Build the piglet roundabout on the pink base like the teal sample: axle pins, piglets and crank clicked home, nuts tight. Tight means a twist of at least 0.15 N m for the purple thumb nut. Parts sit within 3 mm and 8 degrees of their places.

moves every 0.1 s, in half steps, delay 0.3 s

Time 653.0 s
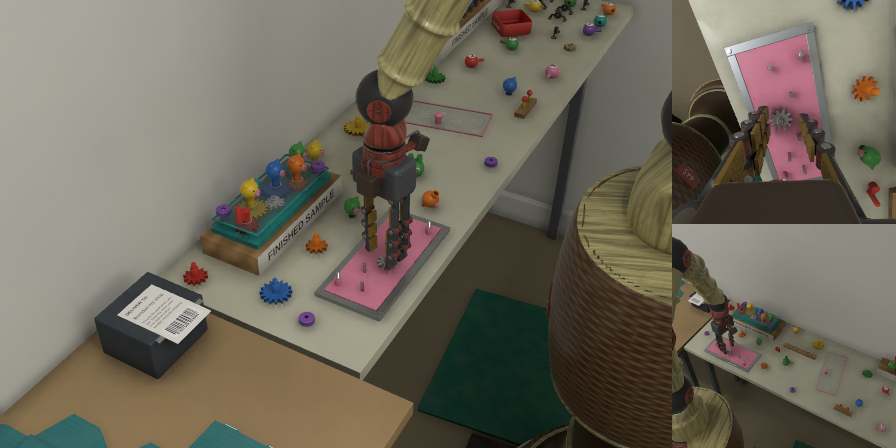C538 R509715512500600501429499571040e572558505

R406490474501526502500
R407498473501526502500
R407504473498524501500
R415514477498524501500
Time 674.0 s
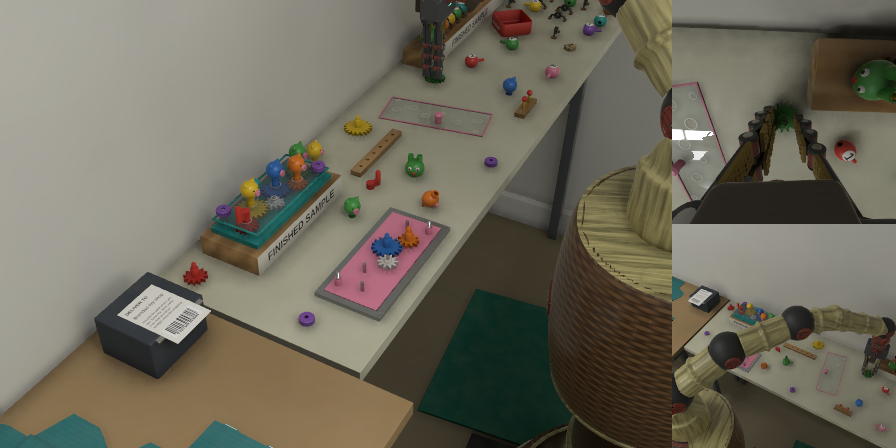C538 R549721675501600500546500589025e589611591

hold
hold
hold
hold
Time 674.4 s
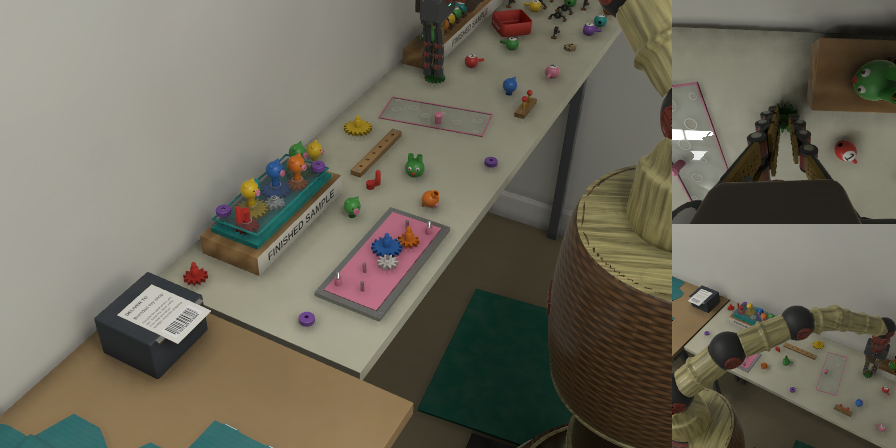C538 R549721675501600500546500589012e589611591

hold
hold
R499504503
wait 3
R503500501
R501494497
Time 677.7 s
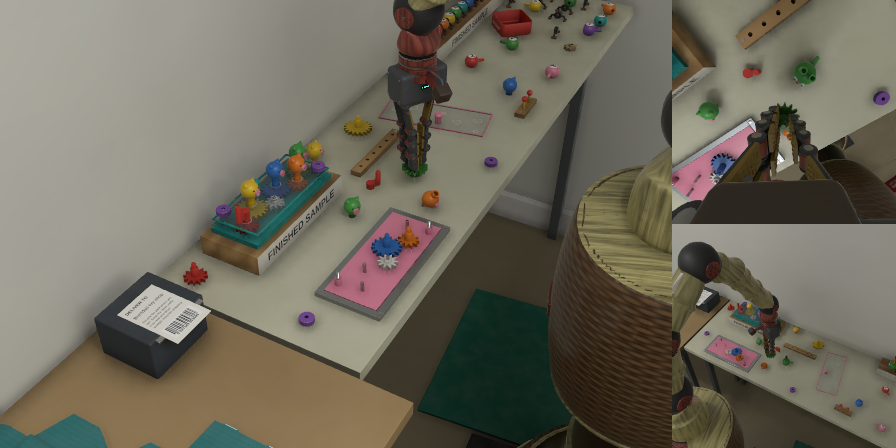C538 R527707558501600501590499544012e584556524

R491526443497508502500
R497522473497504502500
R499514496
R501508504
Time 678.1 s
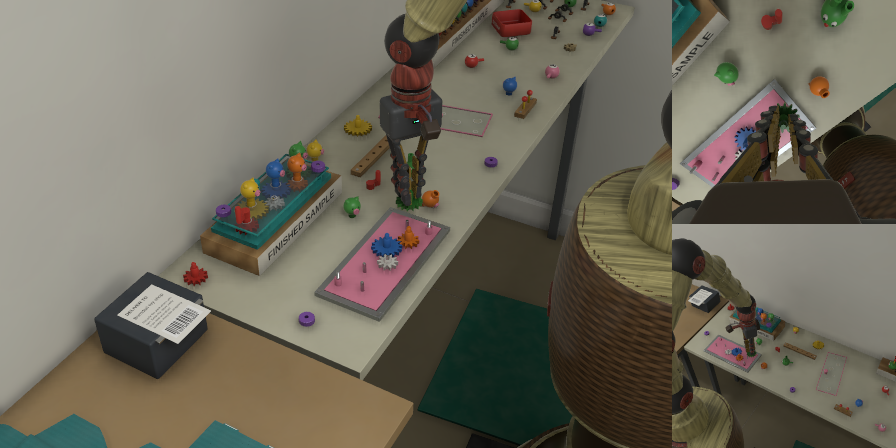C538 R523712537501600501594499533012e581556516

hold
hold
R502502503
hold
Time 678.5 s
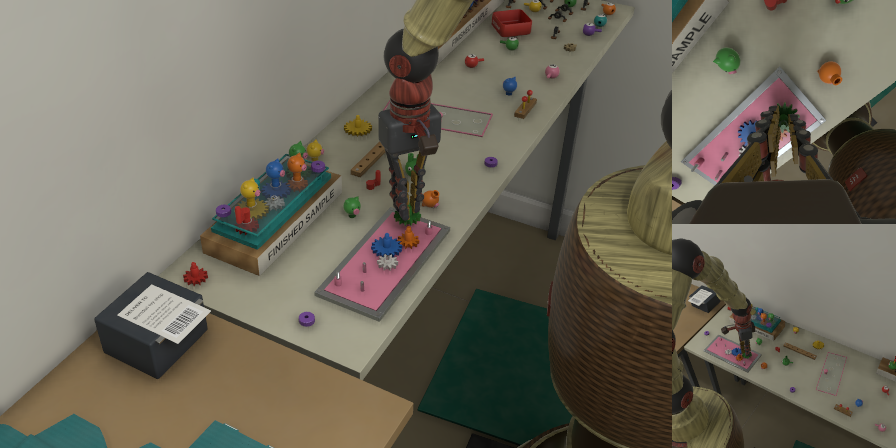C538 R523713536500600500595500532012e580557517

hold
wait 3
Re465502490
hold
hold
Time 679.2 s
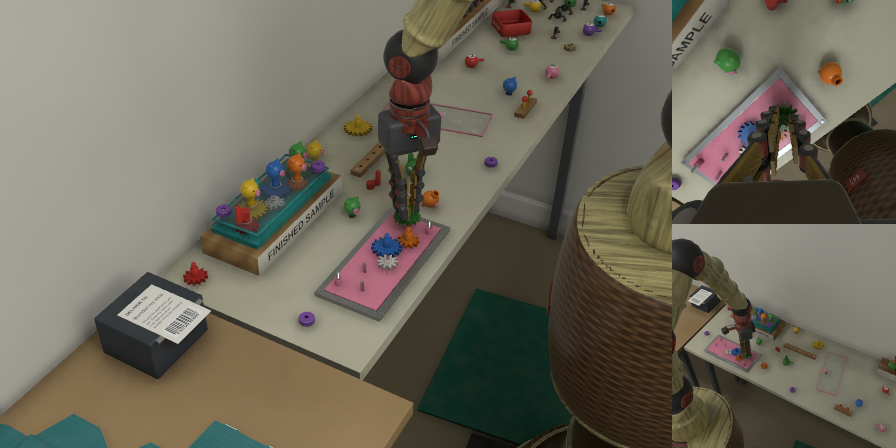C538 R523714536500600500595500532012e579557517

hold
R507504503
R507506503
R506508501
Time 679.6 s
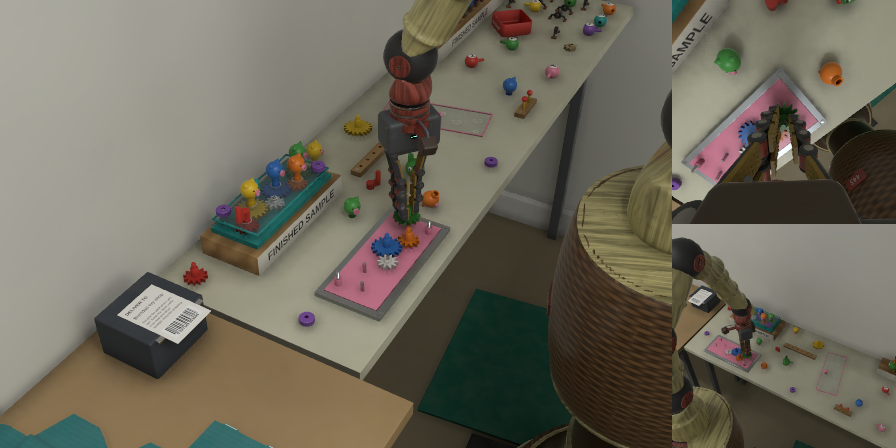C538 R523713536500600500595500532012e579556517

R504508502
R502510503
R502510503
hold
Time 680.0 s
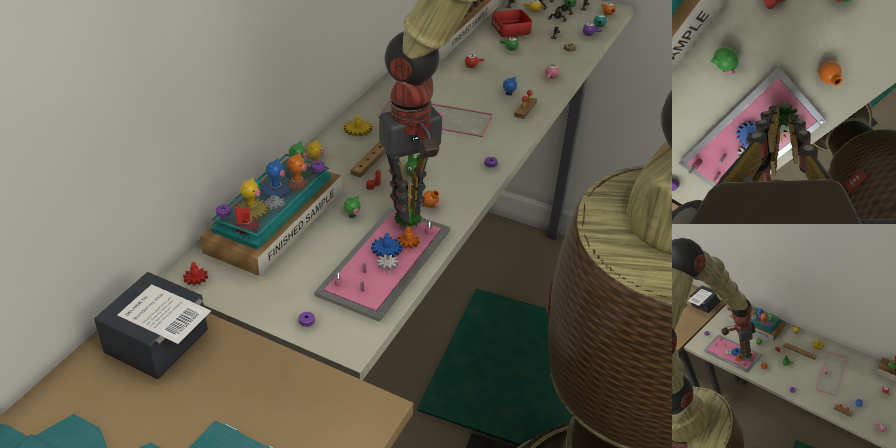C538 R523715536501600500595500532012e578557517

hold
hold
R502510503
R502518503
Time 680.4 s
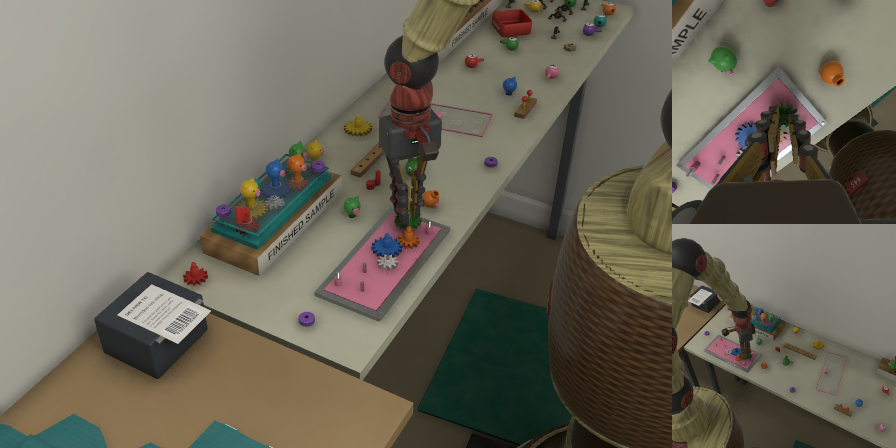C538 R523716536500600500595500532012e578558518

R502520503
R502518503
R504512502
hold
hold
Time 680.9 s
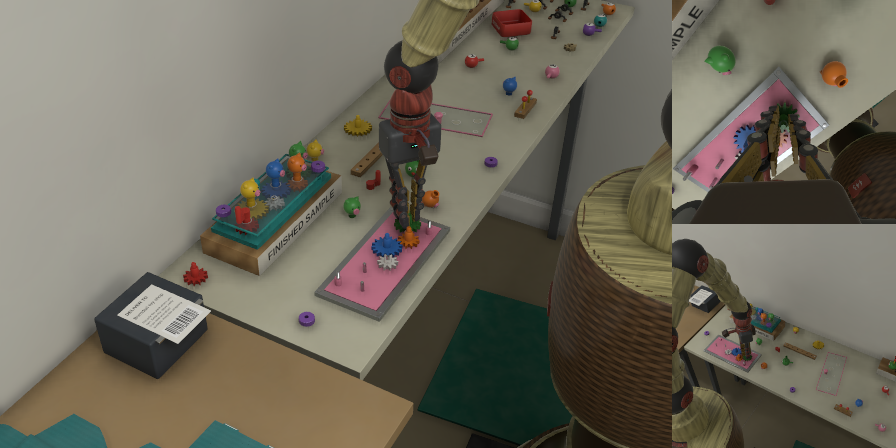C538 R523718536501600500595500532012e576559519

hold
hold
R504502502498498501510
R504502502498498501509
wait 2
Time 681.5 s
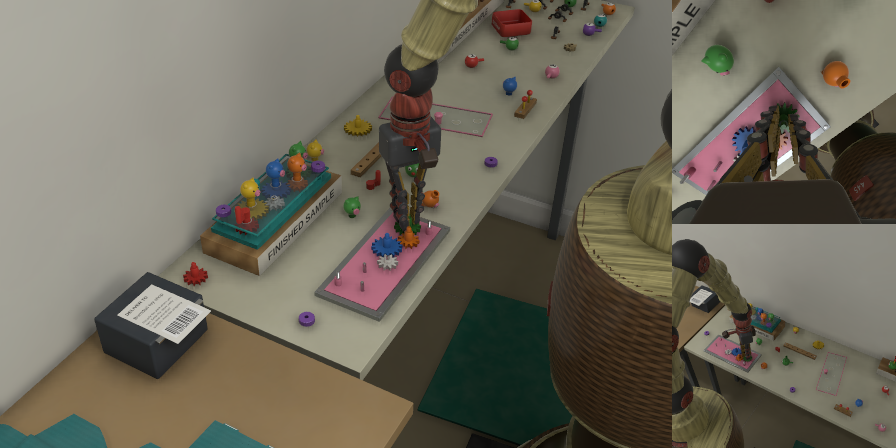C538 R523719536500600500595500532012e575560519

hold
hold
hold
hold
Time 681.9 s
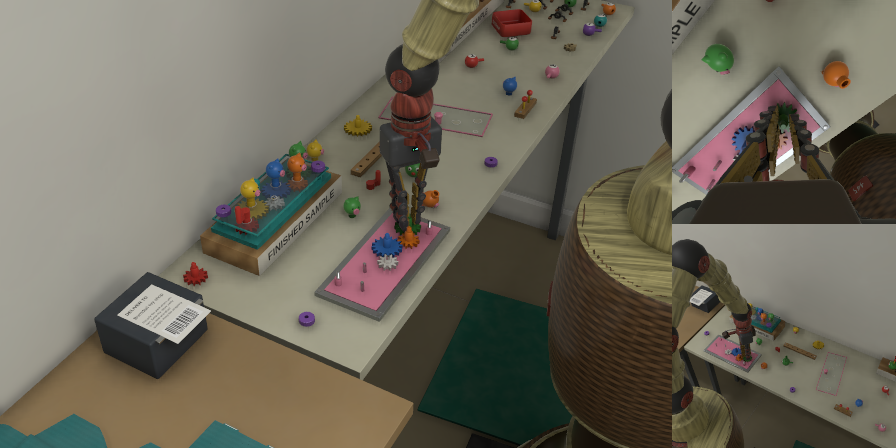C538 R524719536500600499594500533021e576560519

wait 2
R502486503
R502470506
R499456520500500500500
R495454539500500500505
R487458571
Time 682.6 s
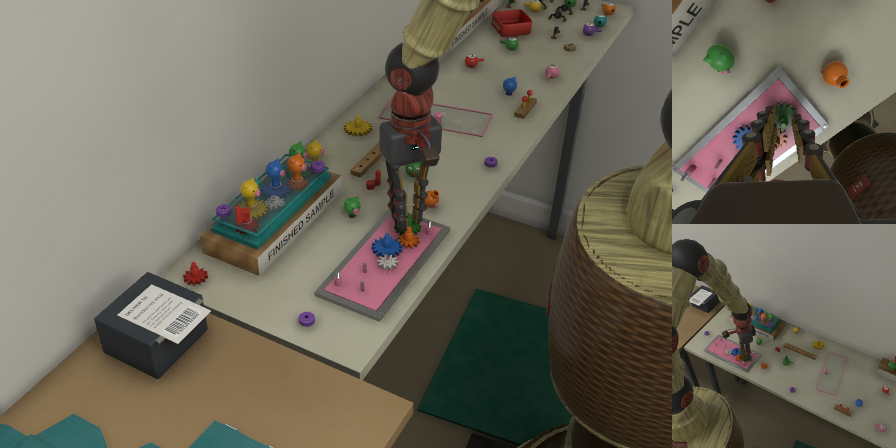C538 R523716536500600500594500533021e578558518

R482470596499498498500
R478482611
R476492612500498500500
R478498611500498500500
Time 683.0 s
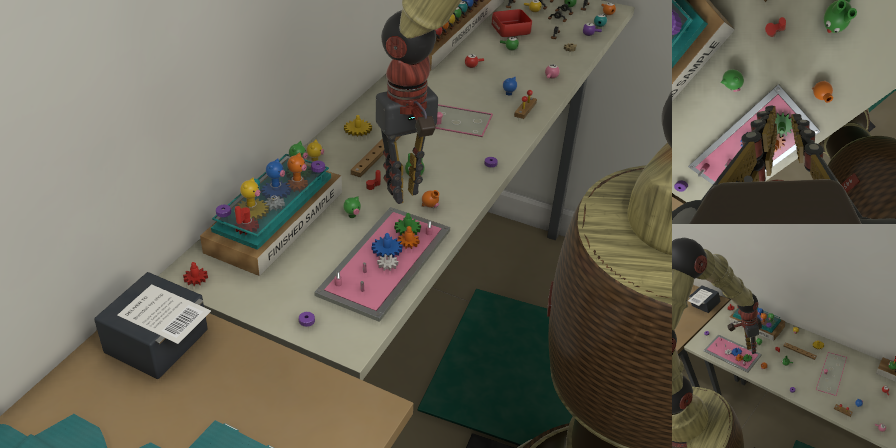C538 R521708549500600500594500533021e581556522

R479502610500496500500
R478504611
R478508611503498501500
R478510611503498501500
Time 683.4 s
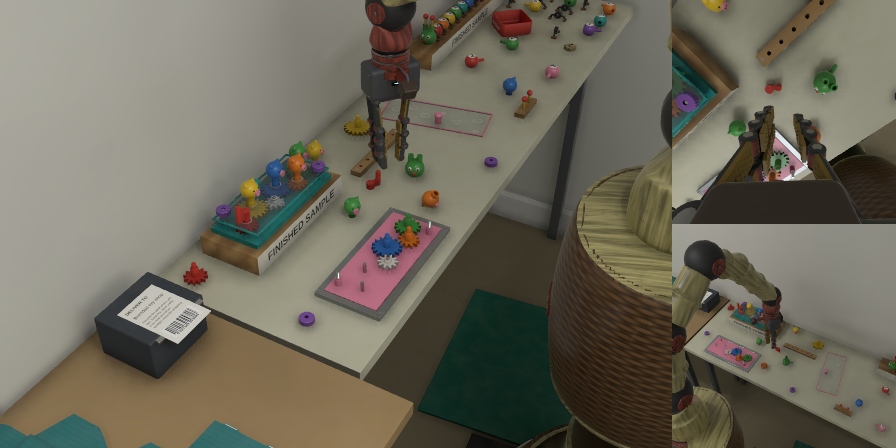C538 R516706571500600499594500535026e577561533

R478512611
R478514611501496502500
R476518609
R478522608
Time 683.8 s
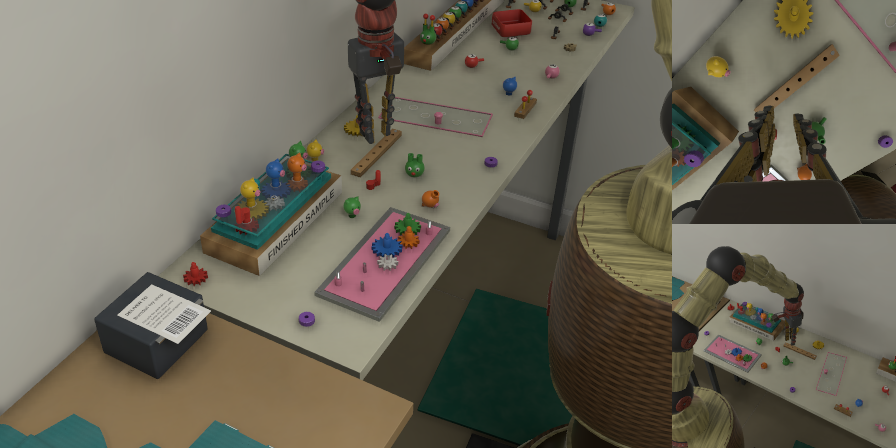C538 R510708594500600499593500536026e572569546

R479524603503498501500
R484524580
R490522557
R495514529
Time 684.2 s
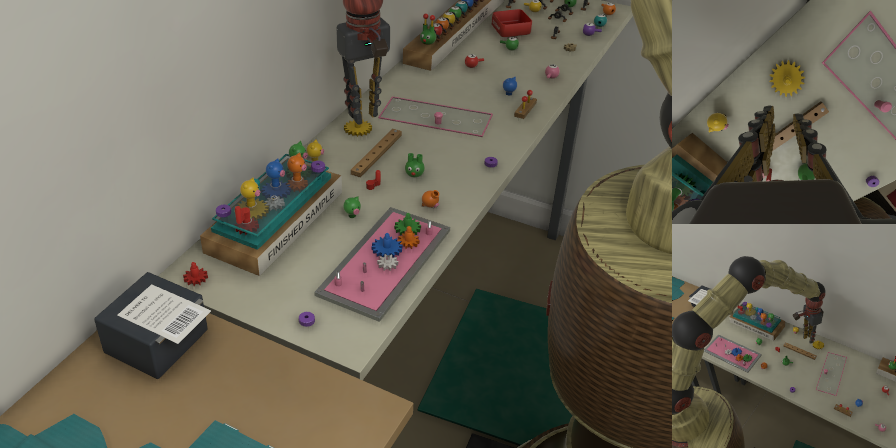C538 R505711616500600499592500538026e568581559

hold
hold
hold
hold
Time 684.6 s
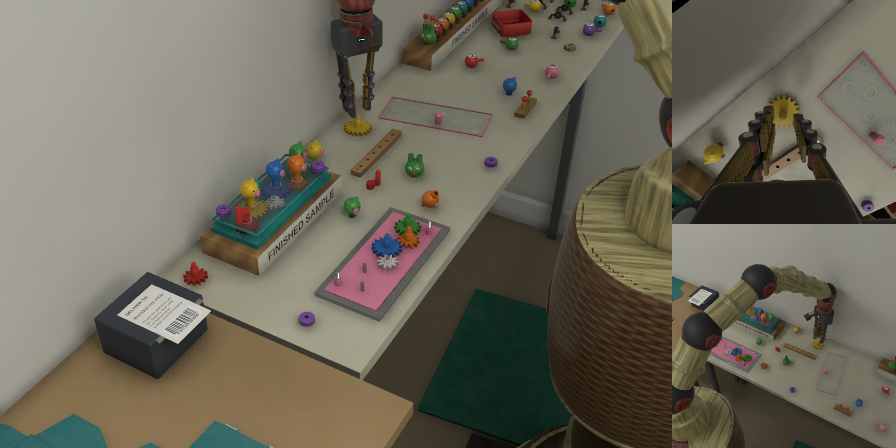C538 R504714624500600500592500538026e567587563

hold
R501504502
R502504499
hold
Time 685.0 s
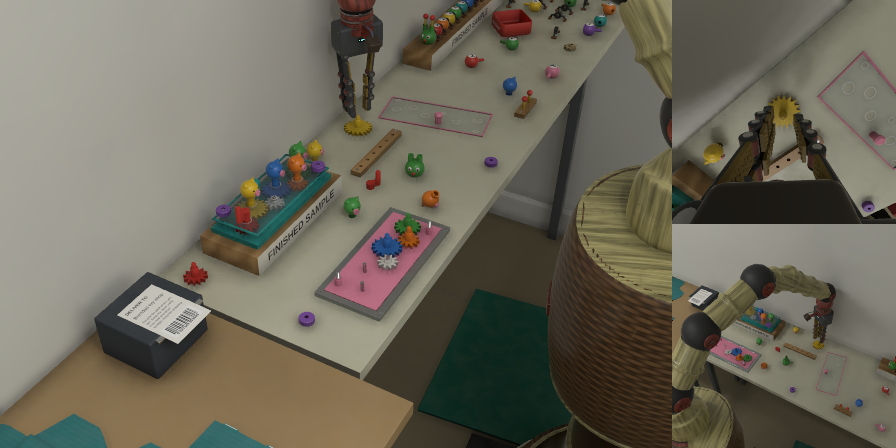C538 R504714624500600500592500538026e567587563

hold
hold
hold
R501518502
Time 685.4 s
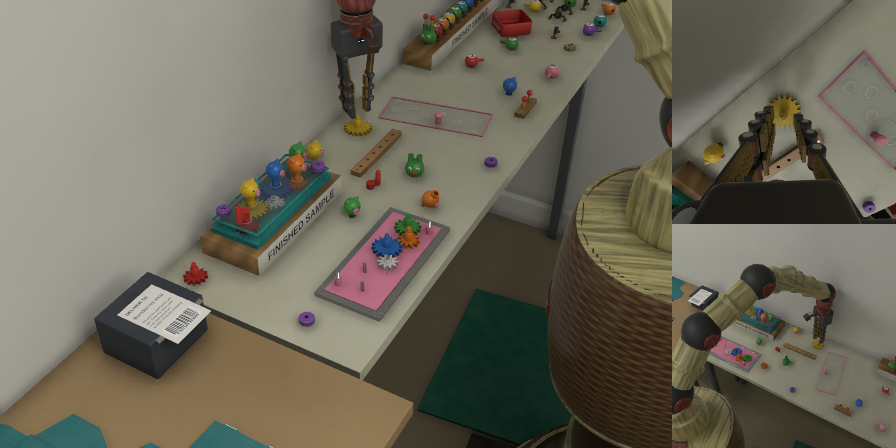C538 R504714623500600500592500538026e567587563

R503532501
R503542501
R501534502
R503522501
hold
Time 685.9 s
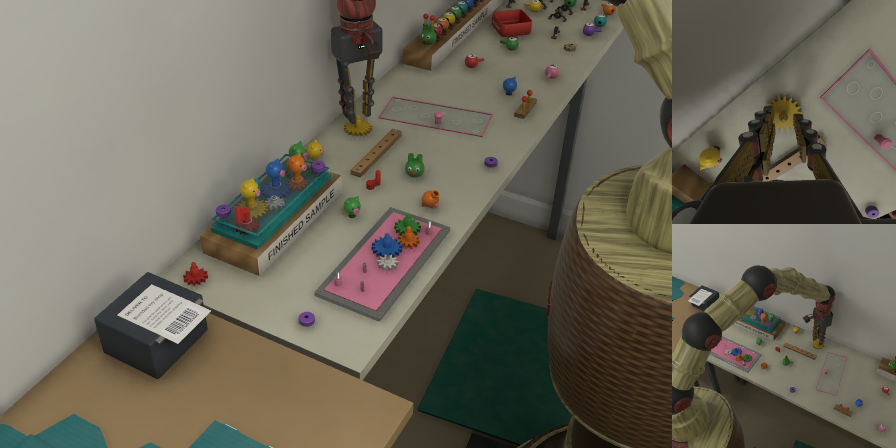C538 R504719623500600500592500538026e565590564

hold
R501500502500498500481
hold
hold
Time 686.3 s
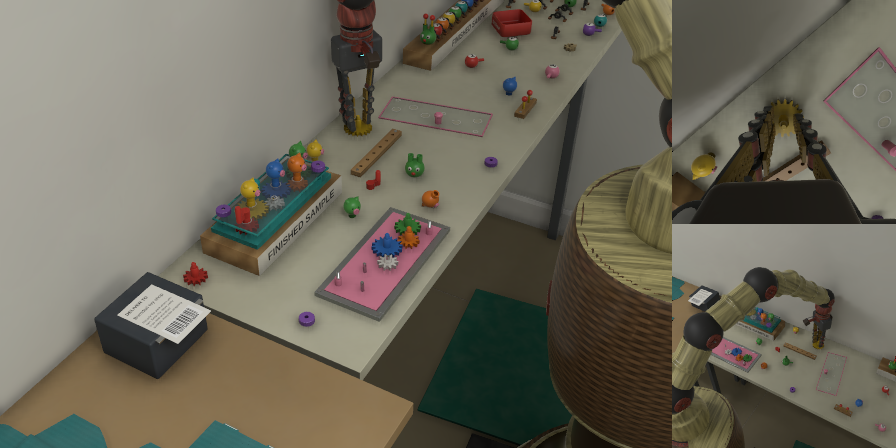C538 R504722623500600500592500538026e565591564

hold
hold
hold
hold
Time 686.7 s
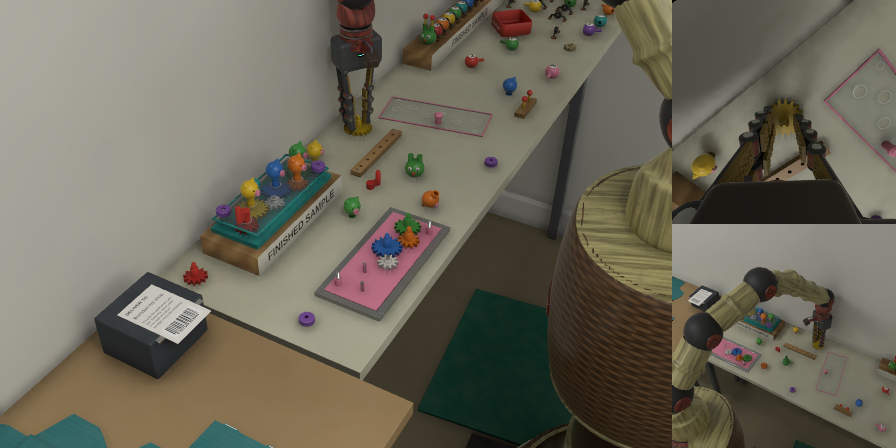C538 R503722623500600500592500539016e565591564

hold
hold
hold
hold
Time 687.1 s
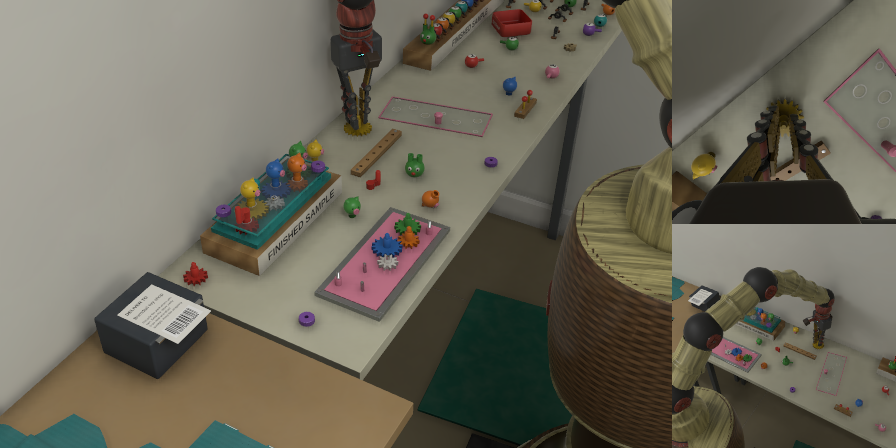C538 R503722623500600500592500539012e565591564

hold
hold
R503500501
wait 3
R504500502
R503494498
R502480482
R502468460
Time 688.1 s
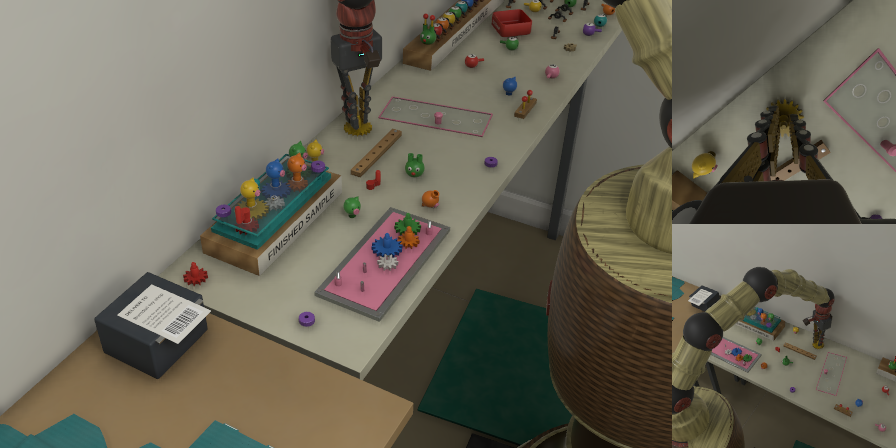C538 R503721623500600500592500539012e565591564

R501462430
R503464407497498499500
R503470392
R502474391497498499500
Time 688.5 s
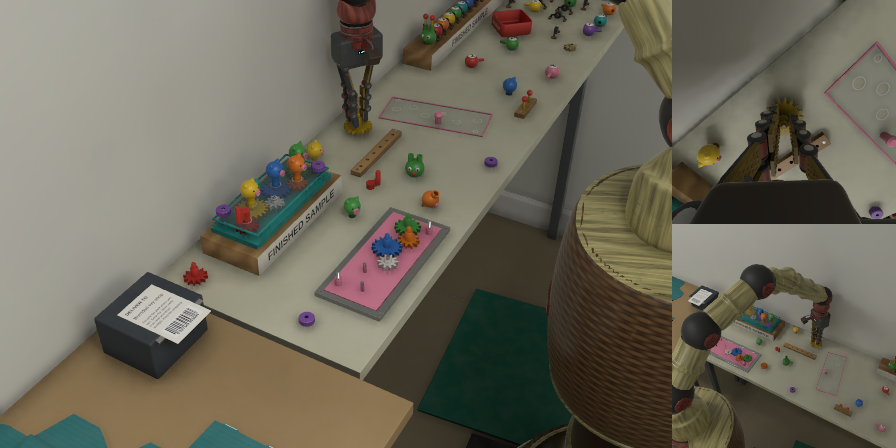C538 R503716618500600501592500539012e566583558

R502480388497498499500
R502482388498498501500
R504484387497498499500
R502484388497496499500
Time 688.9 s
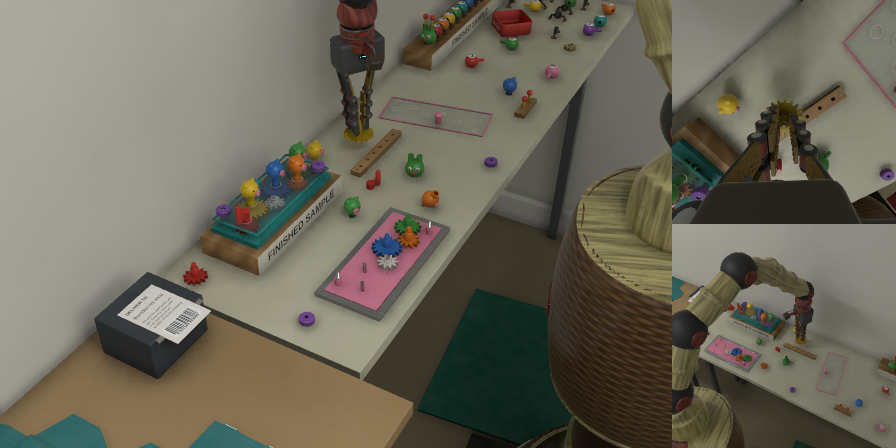C538 R503710595500600501591500540012e569572545

R502486388
R502488388498498501500
R501490386498498501500
R501494386
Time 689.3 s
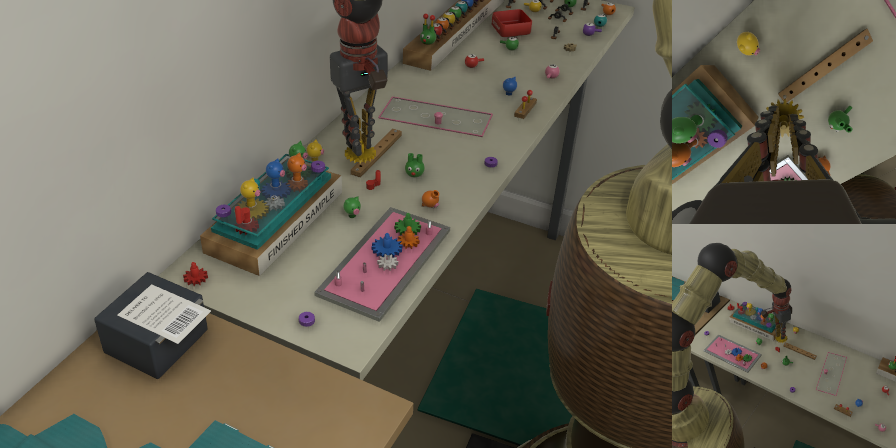C538 R504706572500600501591500542012e571563531

R501496386497498499500
R502498388497498499500
R502502388497496499500
R502506388
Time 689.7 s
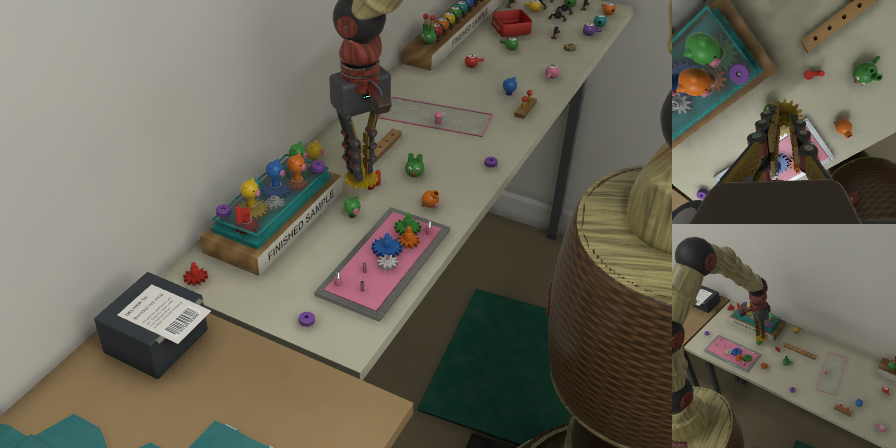C538 R504704548500600501590500543012e574558519

R502514388
R501522396498498501500
R503536421
R501540451
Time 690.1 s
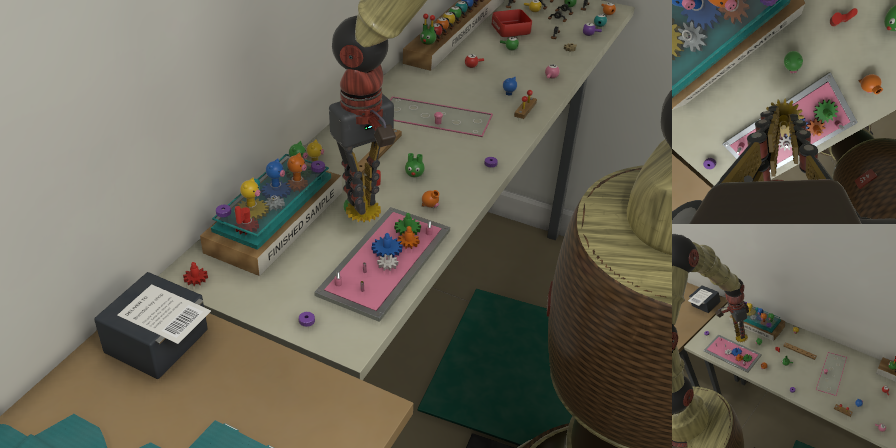C538 R504705524500600501589499545012e575556508

R501532480
R501518497
Re450520485
R502504503
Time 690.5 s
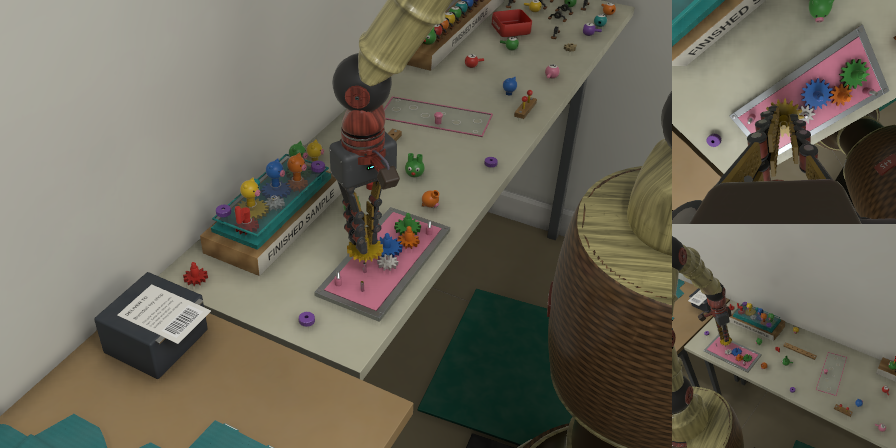C538 R504711509500600501589499546012e571558503

hold
hold
hold
hold
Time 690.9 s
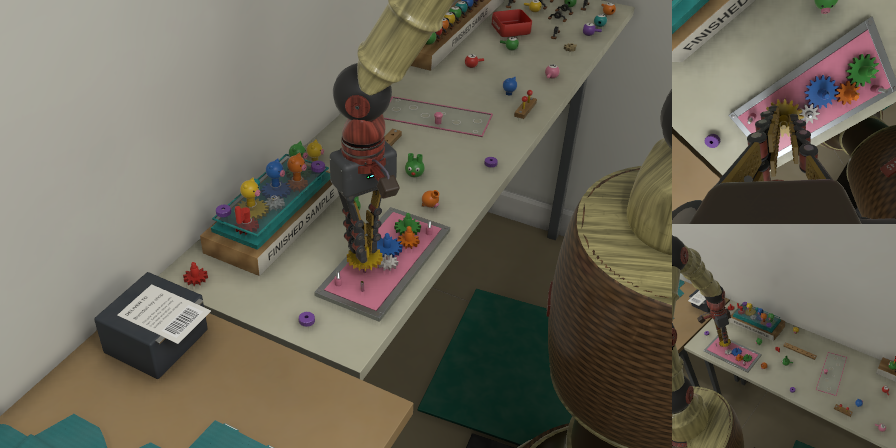C538 R504713509500600501589500545012e570558504

hold
hold
hold
R503500505
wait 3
R504502499
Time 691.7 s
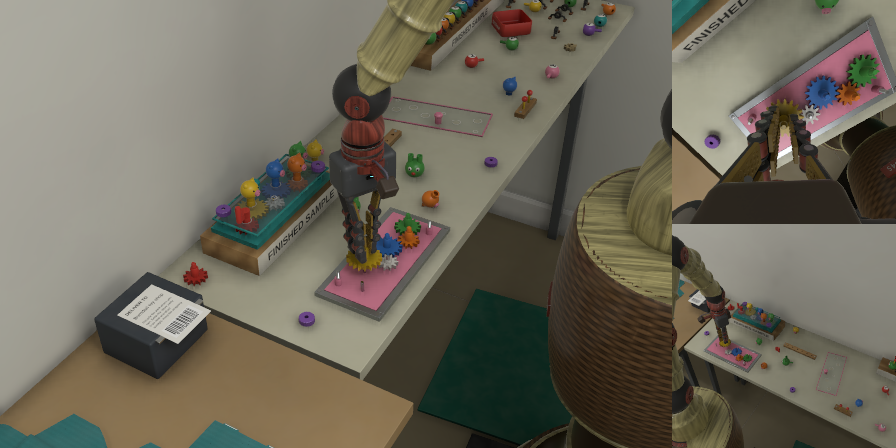C538 R503713509500600501589500546012e570558504

R505504497
R503506498
R503508501
R502510503
R502510503
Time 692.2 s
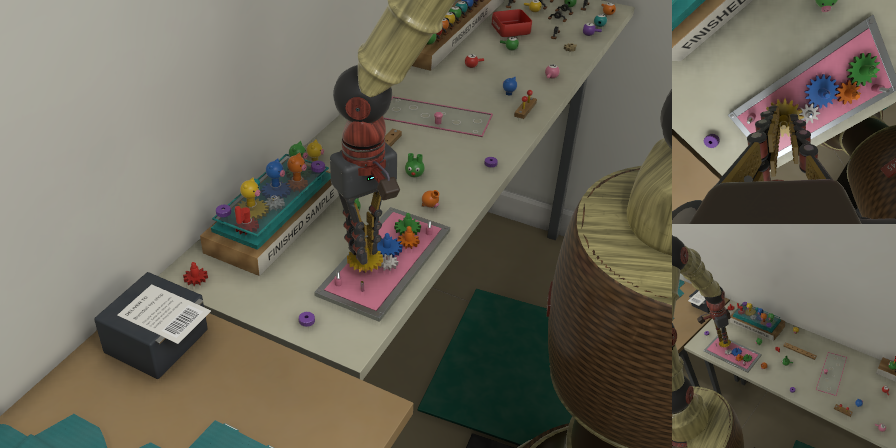C538 R504713508500600501589500546012e570558503

R502506503
hold
R504500502
hold
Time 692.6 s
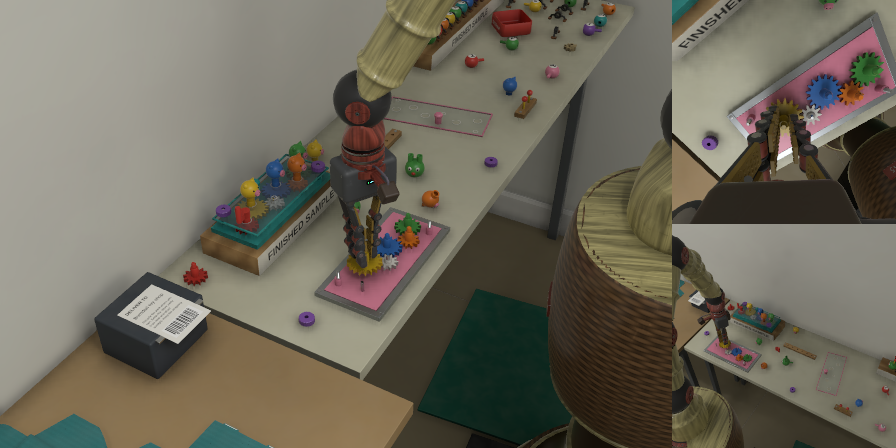C538 R504715508500600501589500545012e568559504

hold
R502508503
R502516503
R502520503
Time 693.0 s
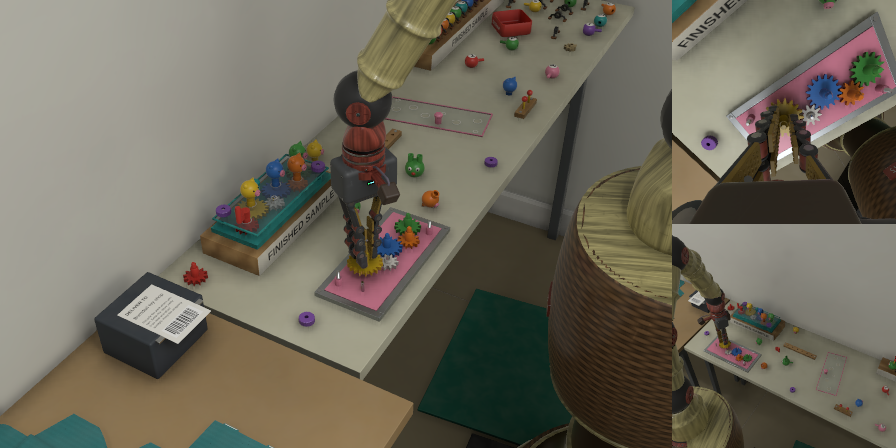C538 R504715508500600501589500545012e568559503

R502518503
R504510502
hold
hold
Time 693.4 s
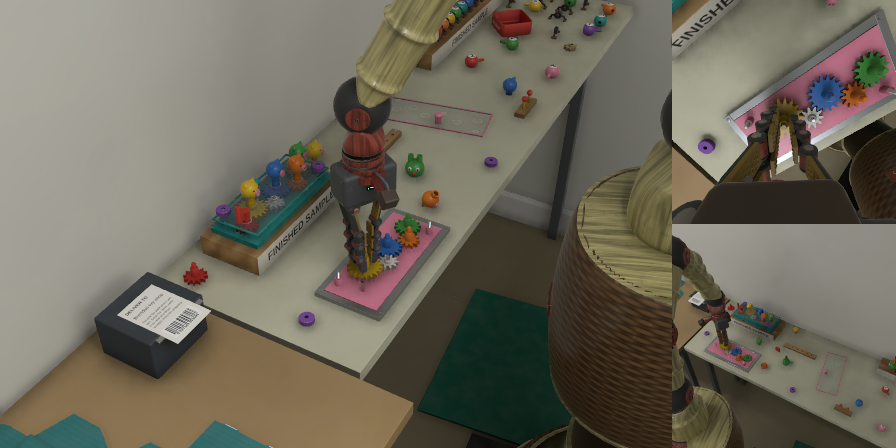C538 R504718508500600501589500545012e566561504

hold
R504502502500500500510
R502502503500500500509
hold
R502500503
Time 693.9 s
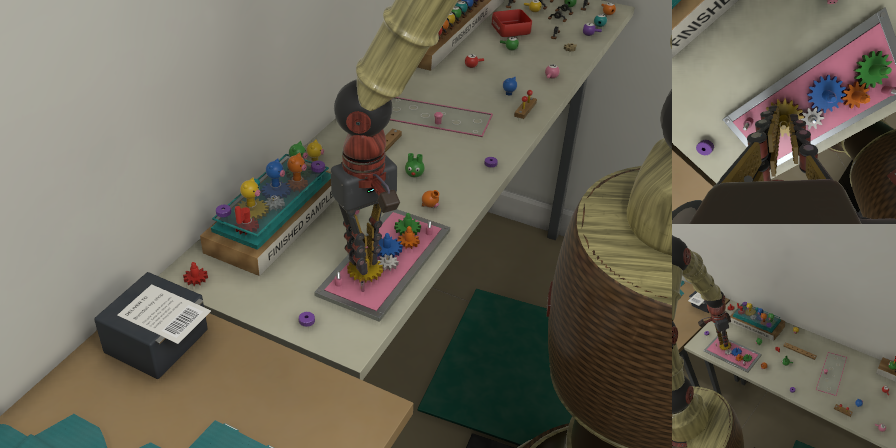C538 R504719508500600501589500545012e566561504

hold
hold
hold
hold
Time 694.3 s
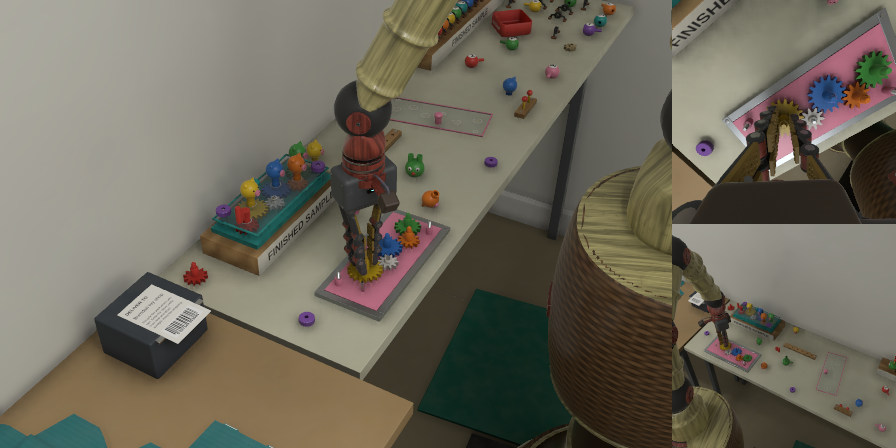C538 R504719508500600501589500545020e566561504

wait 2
R503486501
R499470503
R486452504
R469444504498498501505
R437446503
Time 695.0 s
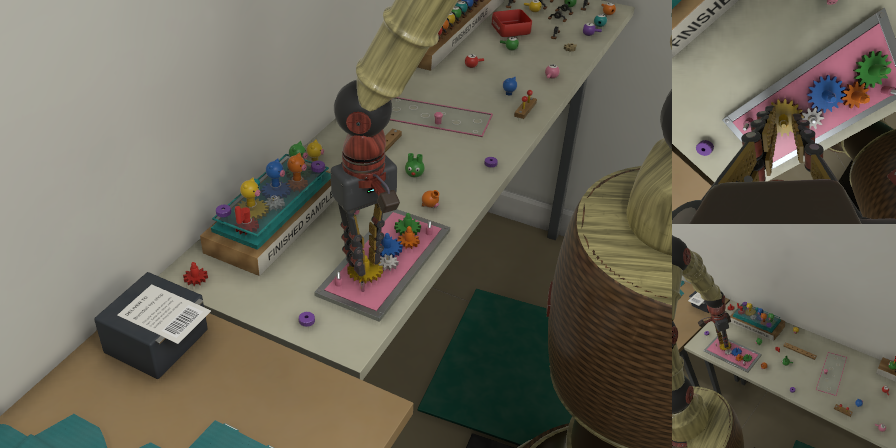C538 R504717508500600501589500545021e568560503

R414456504499496498500
R400470504499496498500
R395478505500496500500
R397486504498496501500
